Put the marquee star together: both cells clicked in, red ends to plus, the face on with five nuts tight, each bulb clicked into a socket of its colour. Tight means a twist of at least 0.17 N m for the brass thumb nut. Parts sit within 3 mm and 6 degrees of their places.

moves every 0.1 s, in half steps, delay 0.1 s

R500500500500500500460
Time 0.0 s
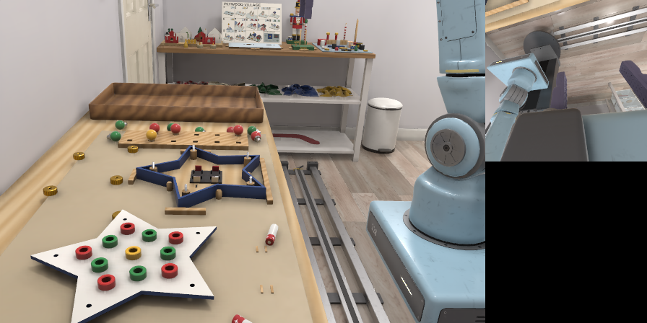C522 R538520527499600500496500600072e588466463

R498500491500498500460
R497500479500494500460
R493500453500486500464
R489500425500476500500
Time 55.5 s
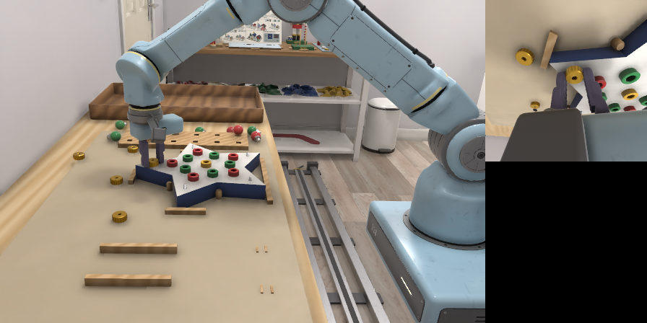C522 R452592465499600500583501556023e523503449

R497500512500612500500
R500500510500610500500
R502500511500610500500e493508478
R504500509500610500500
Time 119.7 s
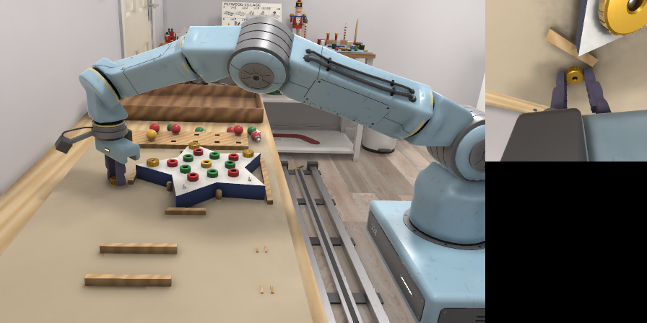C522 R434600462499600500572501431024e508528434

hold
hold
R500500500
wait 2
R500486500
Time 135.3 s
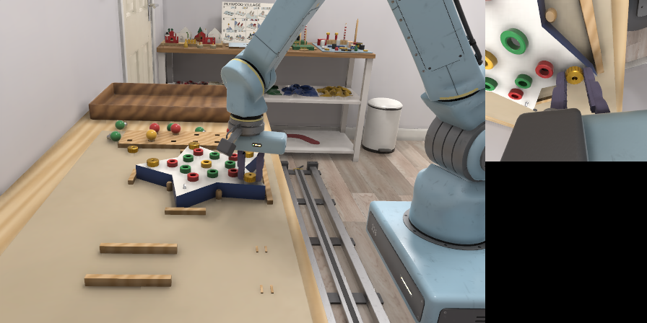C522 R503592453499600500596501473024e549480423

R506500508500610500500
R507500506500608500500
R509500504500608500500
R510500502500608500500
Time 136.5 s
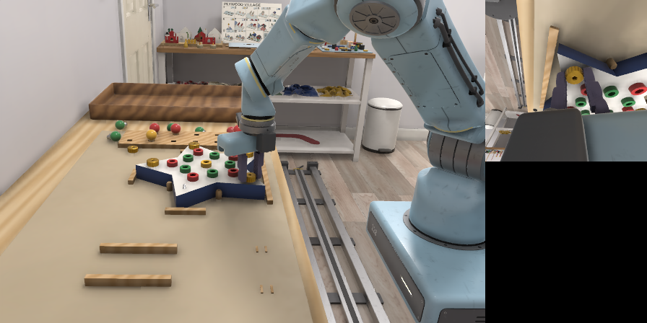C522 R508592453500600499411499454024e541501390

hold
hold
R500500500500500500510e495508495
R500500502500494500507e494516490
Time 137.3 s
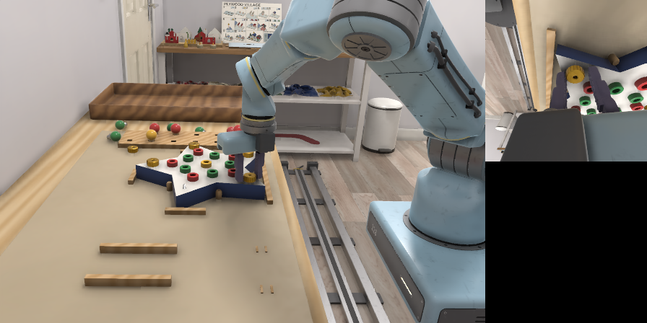C522 R509592454499600500413499451031e540505387

R490500508500386500500
R488500507500386500500
R485500503500386500500
R484500500500386500500
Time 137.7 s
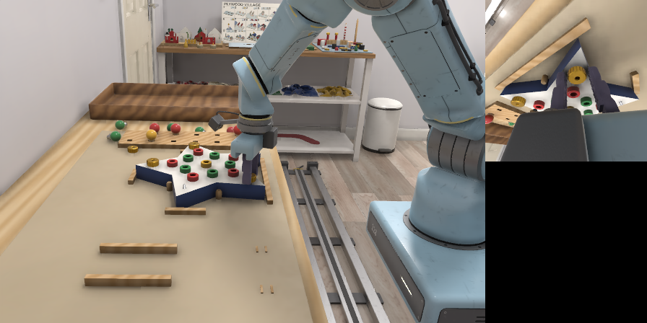C522 R507592456499600500478500403031e543493400

R486498497500386500500
R487498493500386498500
R488500489500386498500
R490500489500386500500
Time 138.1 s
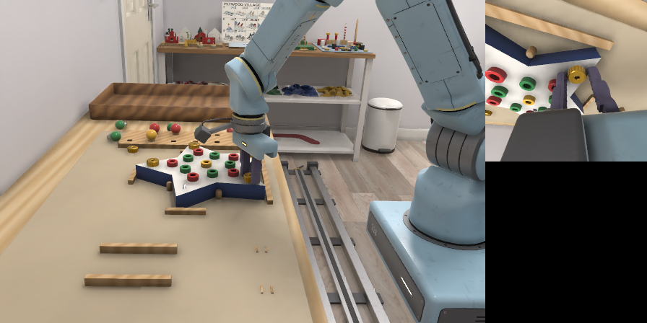C522 R503592455499600500559500419031e546485412

R493500488500388500500
R496500485500386500500
R499500485500388500500
R503500486498388500500
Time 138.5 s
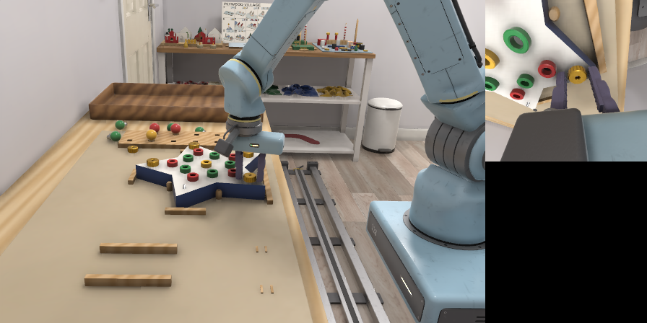C522 R502592452499600500600501494031e548481422

R507500487500388498500
R509500488500386500500
R511500488500388500500
R514500493500386500500
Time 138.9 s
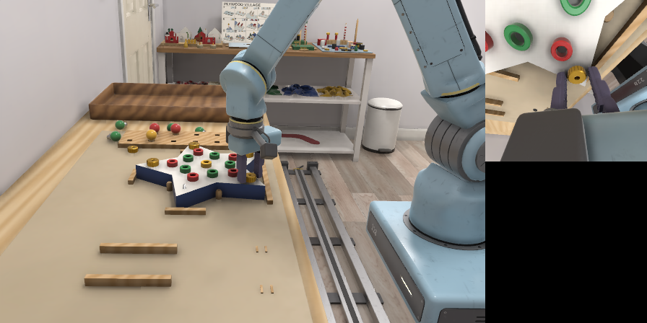C522 R503592449499600500570501571031e551478430

R515500496500386500500
R515500499500386500500
R514500501500386500500
R515500506500386500500
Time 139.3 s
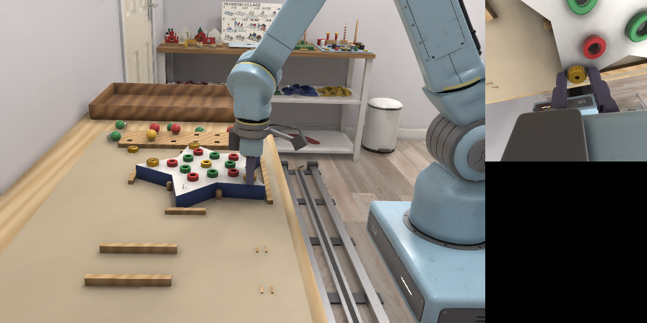C522 R506592448499600500492500600031e554475438

R512500509500388500500
R510500511500388500500
R507500512500388500500
R505500514500390500500
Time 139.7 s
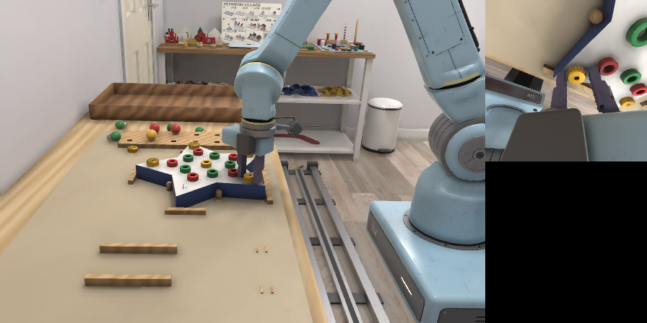C522 R509592450500600500419500559031e556475446

R501500513500404500500e502502525
R496500507500428500469
R495500503500460500500
hold
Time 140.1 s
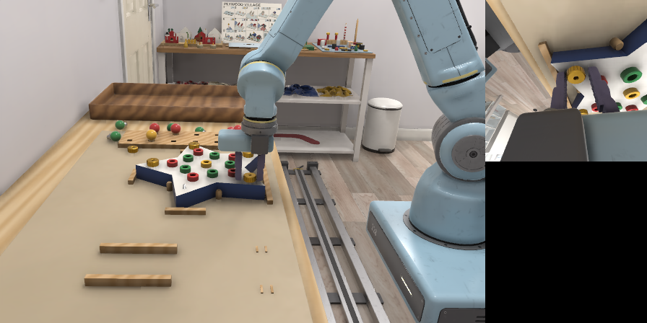C522 R509592452500600500400500492029e557475452

hold
R500500502500500500500
hold
hold
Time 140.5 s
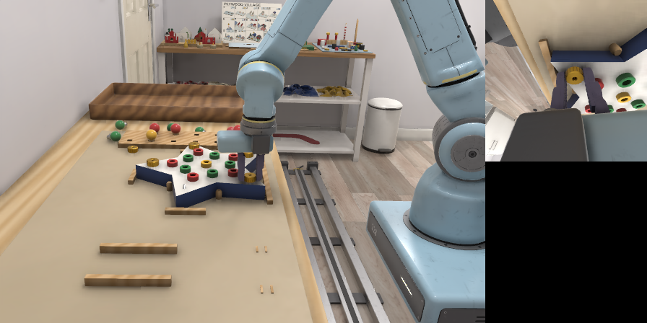C522 R509592452500600500401500486023e557475453

hold
R500500498500530500500
R499500494500562500500
R498500491500590500500
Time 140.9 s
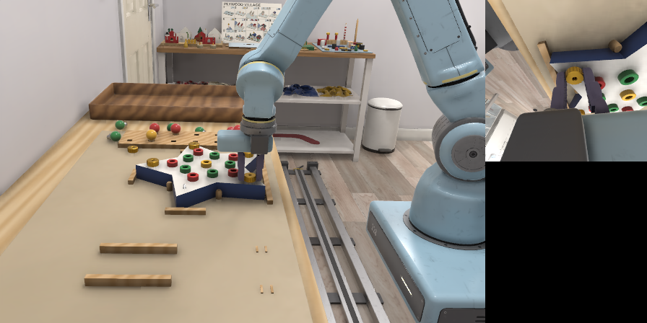C522 R509592452500600500400500500023e557475452

R496500491500606500500
R494500490500612500500
R494500492500614500500
R491500494500614500500
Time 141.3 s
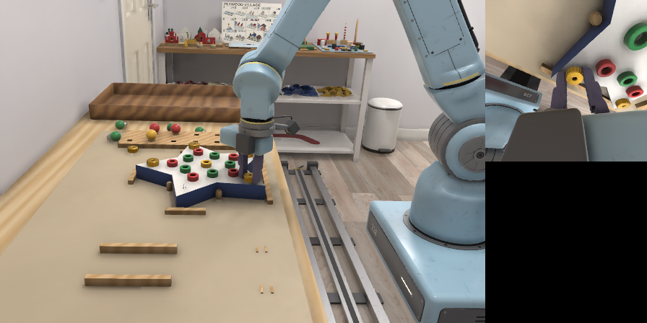C522 R508592450500600500430500572023e555475445

R491500496500614500500
R490500498500614500500
R490500500500616500500
R489500502500614500500
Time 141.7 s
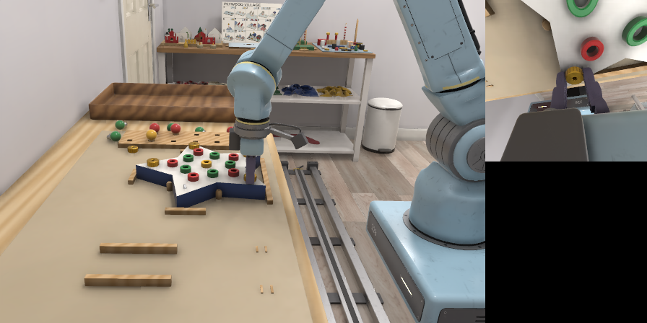C522 R505592449500600500510500599023e554476438

R489500503500612500500
R491500504500614500500
R492500506500616500500
R496500509500614500500
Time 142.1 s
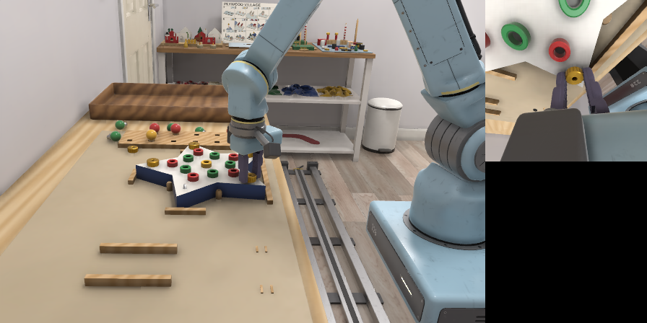C522 R503592450499600500582501557023e551477430

R498500510500612500500e487516454
R500500510500614500500e487518452
R502500509500616500500
R504500509500616500500
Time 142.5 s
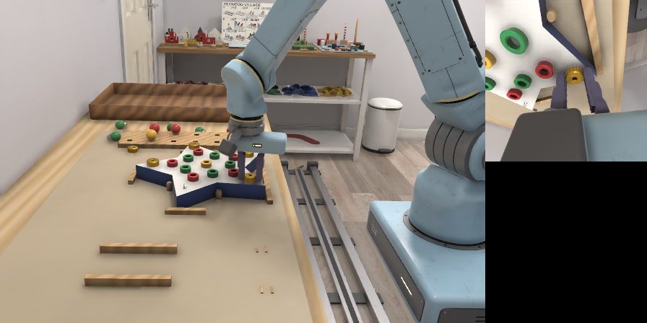C522 R503592453499600500597500475023e548481421

R504500507500614500500
R507500506500616500500
R509500504500616500500
R510500502500616500500
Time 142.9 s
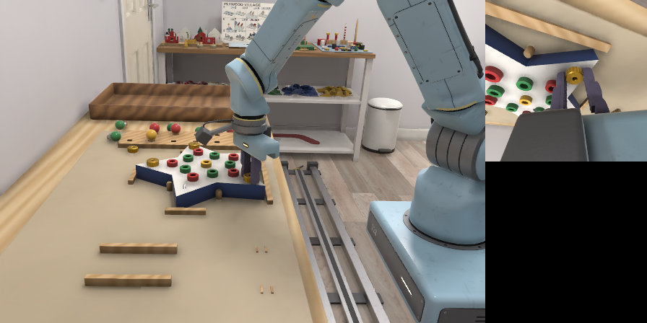C522 R505592455499600500543500410023e546485411

R510500500500614500500
R511500498500614500500
R509500496500612500500
R507500496500596500500
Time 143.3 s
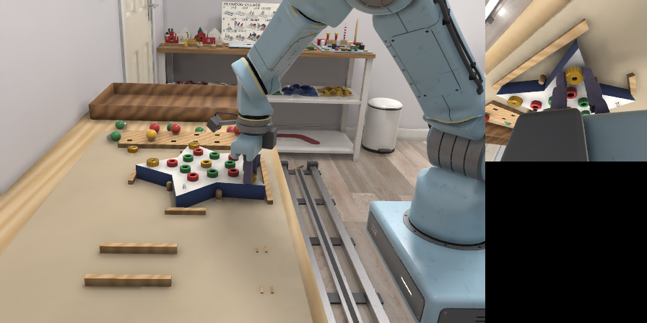C522 R507592454500600499460499408023e543493399

R505500495500578500500
R503500497500558500500
R501500496500540500500
R500500498500528500500
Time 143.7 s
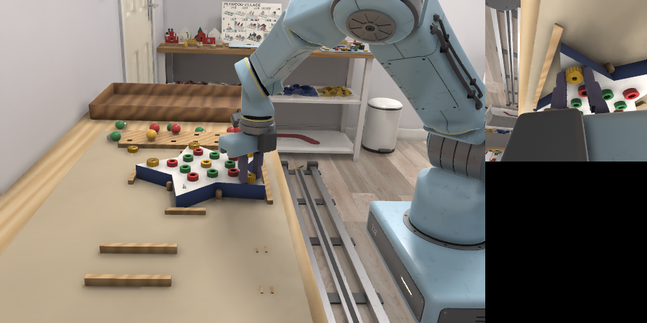C522 R508592454499600499420499440023e541502390

R500500498500520500500
R500500498500512500500
hold
hold
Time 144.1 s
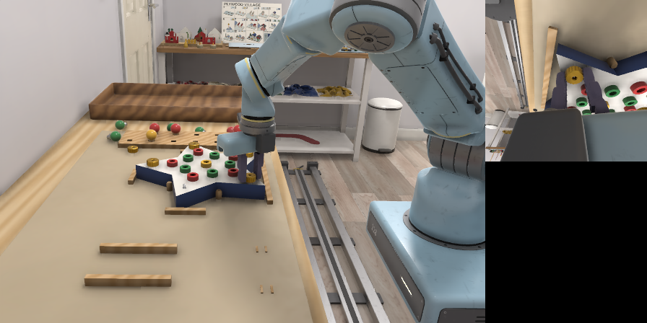C522 R508592453499600500413499450023e540504387

R500500500500500500500
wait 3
R500500500500500500510
R500500500500500500508
hold
R500502498498500500500
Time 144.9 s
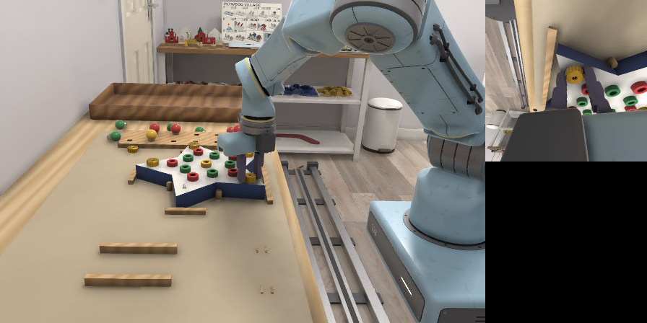C522 R508592453499600500413499451030e540504387

hold
R502494500
R504484501
R503462503
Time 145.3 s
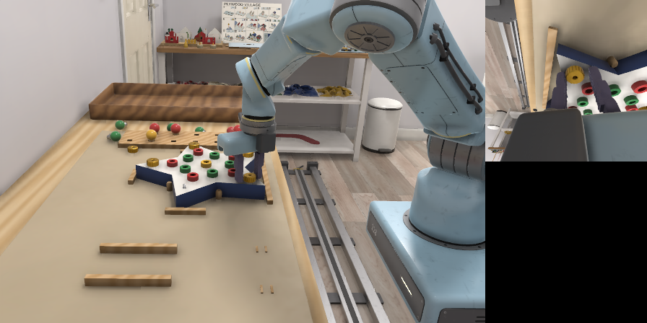C522 R508591453499600500413499451031e540504387

R501444504500496500500
R486450515500480498500
R464470528499458498503
R439490549497432497500
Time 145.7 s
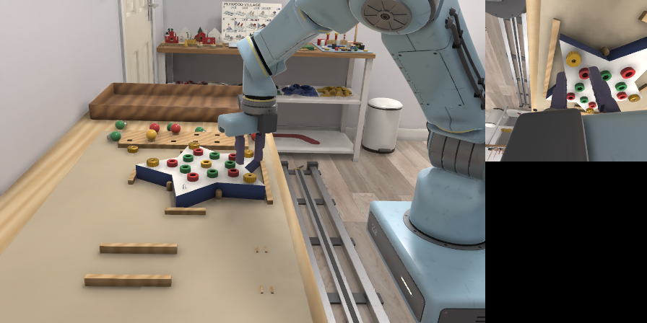C522 R507582455499600500416499446031e545498390

R419496565499408498500
R403500571499394498500
R399500568499390498500
R397500568499388496500
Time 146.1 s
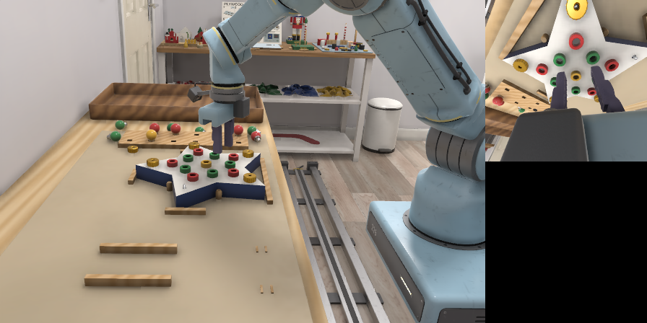C522 R491580467502600499465500406034e536494409

R398500566501388496500
R401502558500390498500
R398502558500388498500
R400502554502390499500
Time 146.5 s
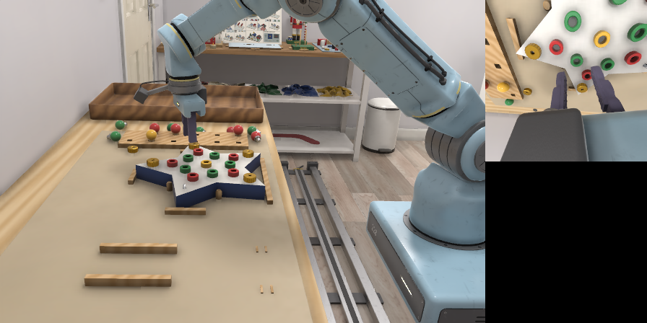C522 R469580481504600502547500412034e525500431

R405500551502390499500
R410502548504392499500
R419506544504400501500
R425518539504404501500
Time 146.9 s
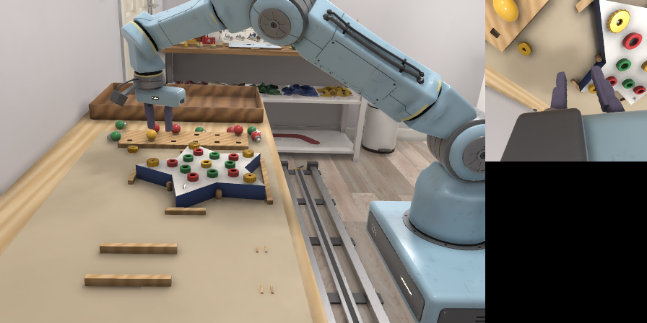C522 R448580493502600507597500474034e516512449

R431540539504412501500
R441554533502422500500
R459550523501444502500
R477534511501468502500
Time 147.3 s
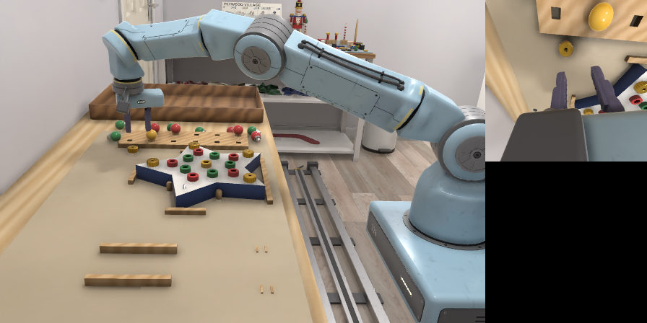C522 R434587502496600509592500539034e510532464

R489516502
hold
hold
hold
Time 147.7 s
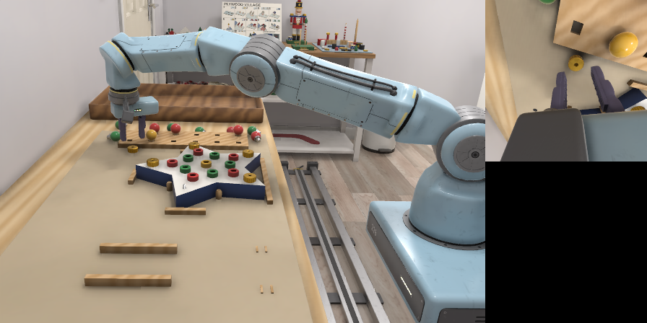C522 R431592503494599509585501552034e509538467

R500506500
R500512500
R500522500
R498530500
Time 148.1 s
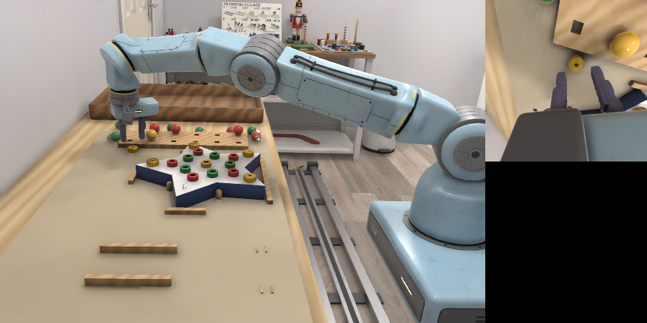C522 R431593503494599509586501552034e509539467

R498530501
R500524502
R505514503
R507506504500498500466
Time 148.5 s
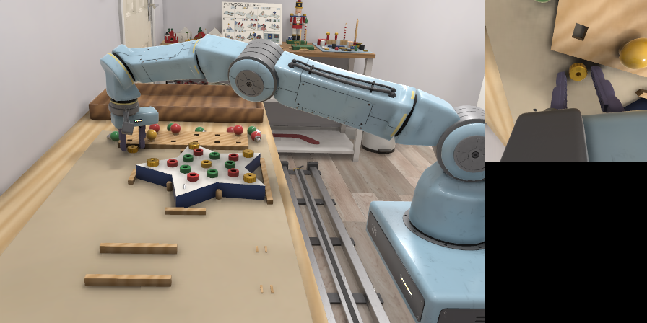C522 R430599503494599509586501552034e508541467

hold
hold
hold
hold
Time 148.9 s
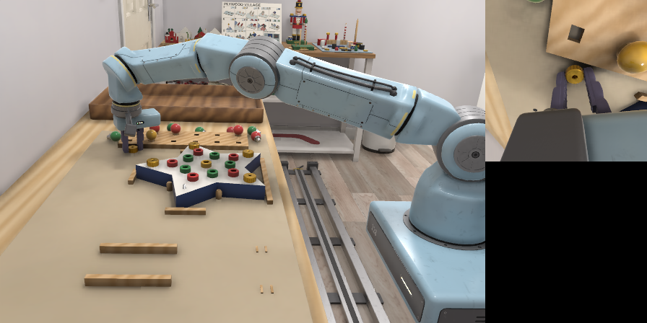C522 R431599504494599509585501552024e509539467

hold
hold
hold
R500486500
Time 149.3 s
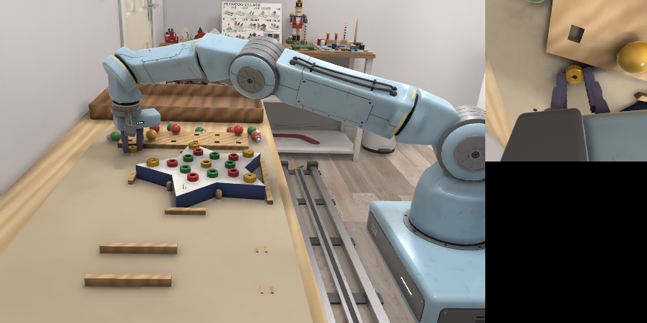C522 R431599504494599509585501552024e509539467

R500470498500498500500
R507446489500484500500
R516432477500466500500
R525442463500446500500
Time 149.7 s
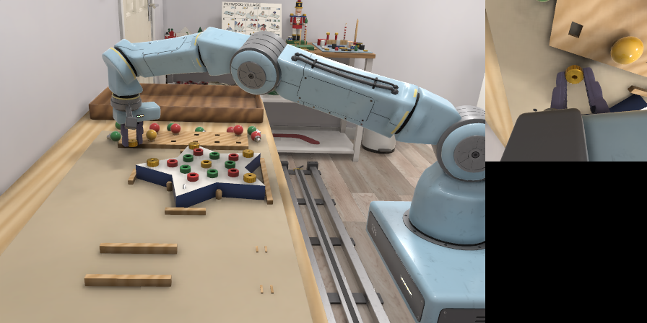C522 R432593503494599508583501556024e510535466

R534466453500430500500
R540484444500414500500
R547490435500402500500
R548498436500398498500
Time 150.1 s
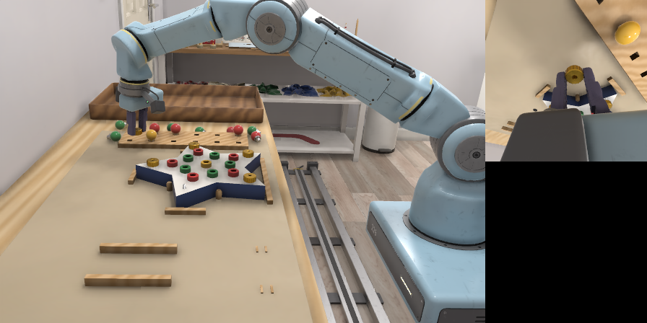C522 R439585493490599504544501590024e517514461

R550500436500396498500
R552500438500396500500
R552498438498396500500
R549498444500398500500
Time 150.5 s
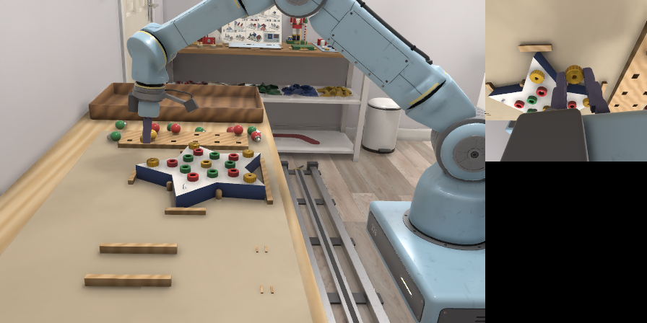C522 R450584479490599497467500594024e527501461

R546500445500394500500
R544500445500394500500
R544500447498396500500
R541498448500396500500e516486504
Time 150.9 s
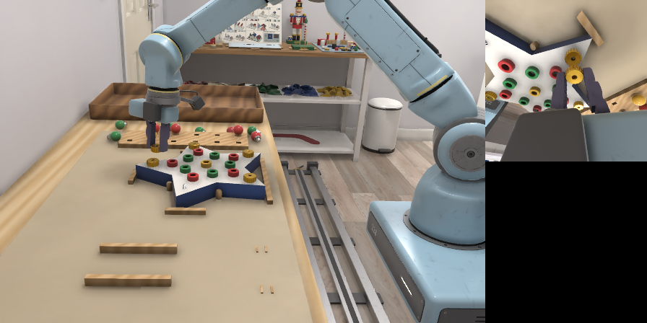C522 R460584467495599491410499543024e534495464

R539500450500396500500
R538504445500396500500
R535506447500396500500
R531510448500402498500
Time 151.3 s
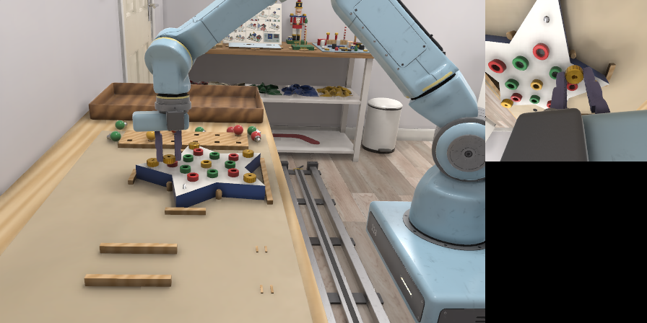C522 R469585455503599490406499466024e537492465

R528516451500410498500
R521512464498432500500
R514504477498456500500
R505500489500478500500
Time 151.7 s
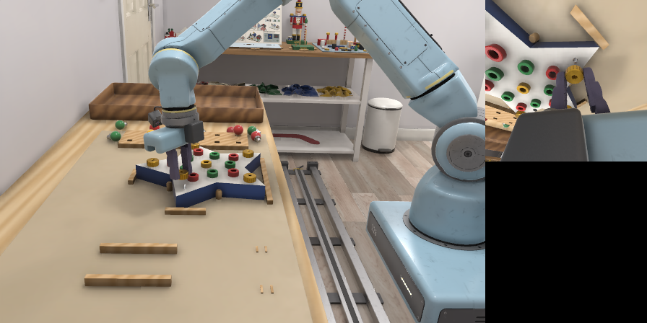C522 R475587445508599495446500416024e537492465

R501502494500492500500
hold
hold
R500502500
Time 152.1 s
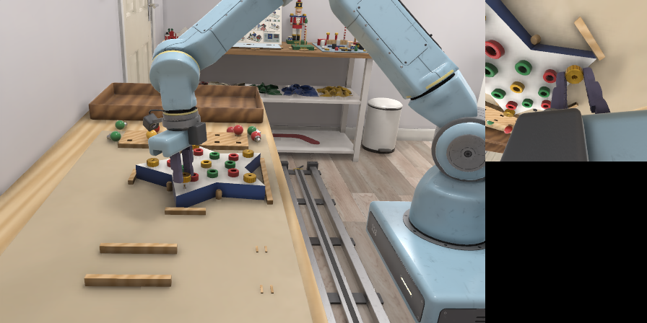C522 R476588444509599495455500411024e536492465

R500506500
R500510500
R500510500
R500512500
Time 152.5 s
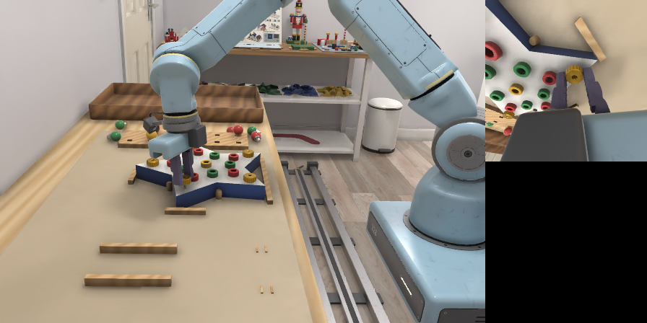C522 R476589444509599495455500411024e536493465

R500512500
R500510500
R500506500
hold
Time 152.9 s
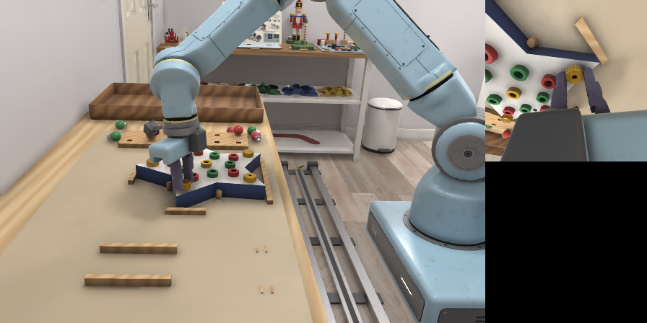C522 R476591444509599495455500411024e535494465

hold
R502504499500528500500
R505504497500560500500
R506504493500588500500
R506504491500604500500
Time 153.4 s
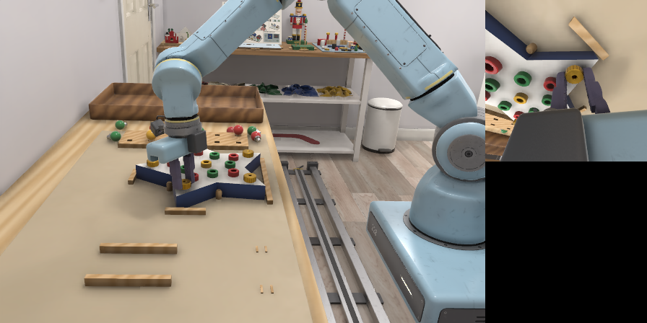C522 R476591443508599493437500423024e536493464

R505504489502612500500
R503504488500614500500
R499504487500614500500
R497504489500612500500
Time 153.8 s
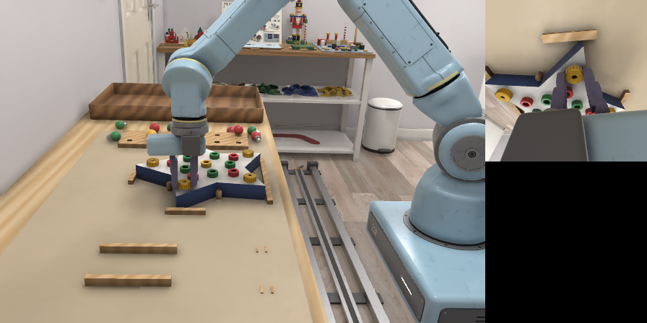C522 R478591441500599489400499492024e539488457

R495504488500612500500
R492502490500608500500
R492502492500610500500
R489502493500608500500
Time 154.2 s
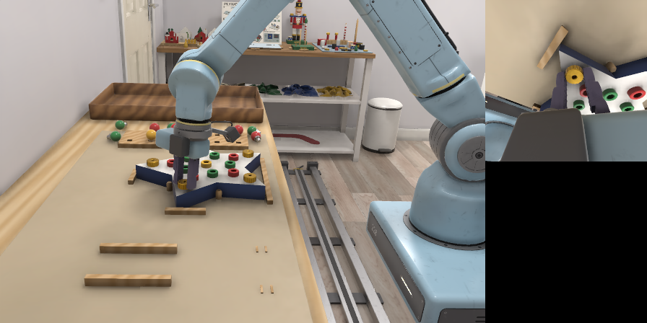C522 R477591439492599492427500568024e540485446

R489502495500612498500
R488502497500614498500
R487502501500614500500
R487502503500614500500e489518427
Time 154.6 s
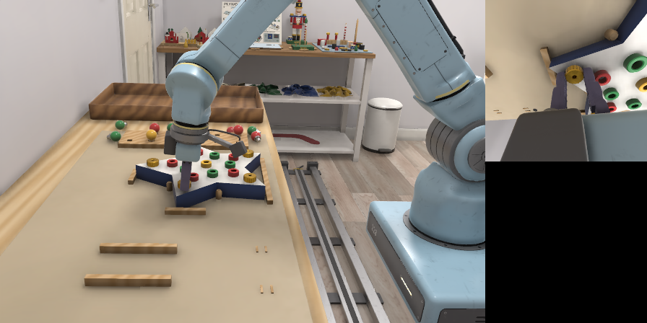C522 R475591438489599500501500600024e540485433

R488502505500614500500
R490502508500616500500
R492502508500612500500
R493502511500616500500
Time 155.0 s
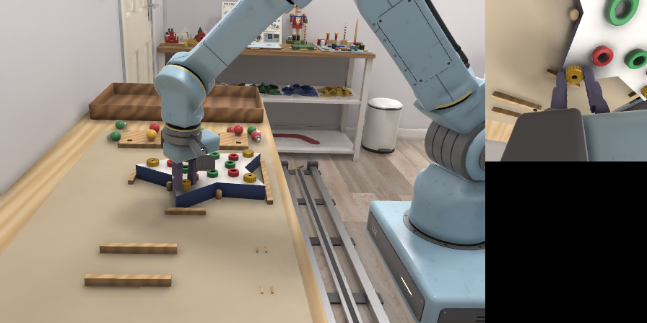C522 R472591439493599507576501565024e538490418

R495502511500614500500
R499502512500614500500
R501502513500614500500
R503500511500612500500
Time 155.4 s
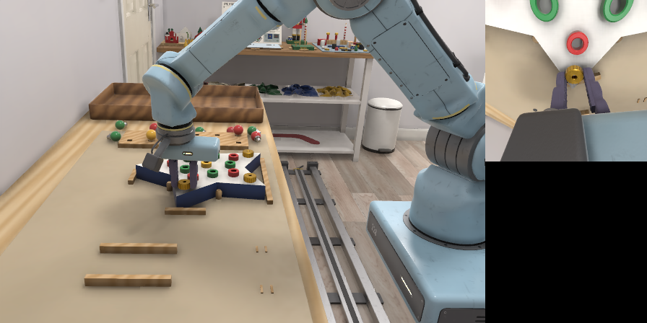C522 R472591441501600509599500483024e534497408

R506500510500614500500
R508500508500614500500
R509500506500616500500
R509500504500614500500
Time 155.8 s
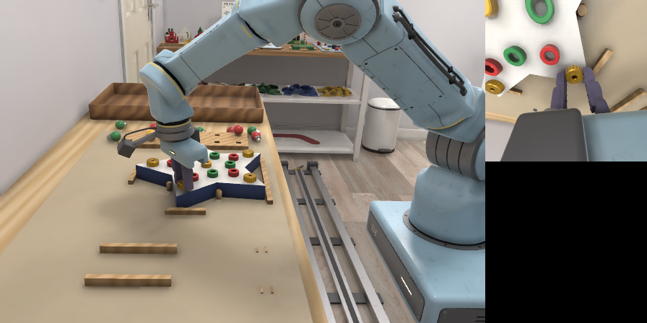C522 R473591443508600505552500415024e531504401

R510500500500612500500
R511500498500612500500
R511500497500612500500
R510500494500612500500
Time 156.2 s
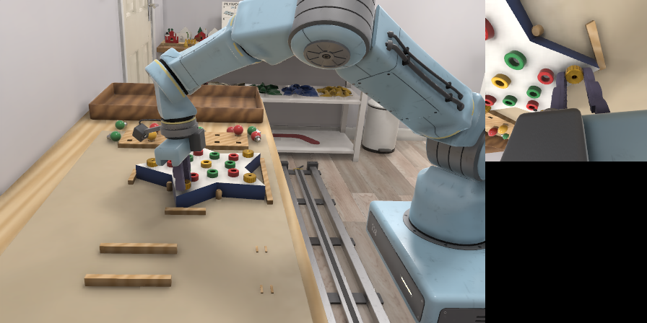C522 R475591443509600496469499405024e528512395

R508500494500600500500
R504500493500580500500
R501500494500550500500
R500500498500520500500
